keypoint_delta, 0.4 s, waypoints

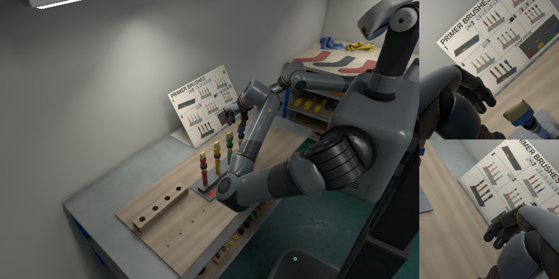R 239 702 1087, 0 100 1, -96 -1 26, 55, tips 16 10 124, 27 82 124, 6 82 124, -13 40 67. L 75 643 895, 0 100 1, 66 0 -75, 38, tips 17 -19 123, 26 -74 125, 6 -74 124, -13 -40 63. Camera 875, -4 63 78, 100 6 0

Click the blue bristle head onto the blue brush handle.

R499500499496499502505500499t500501500i500500500m500500500r500500500 L443486425512499487490500512t500508501i501491500m500491500r500500504
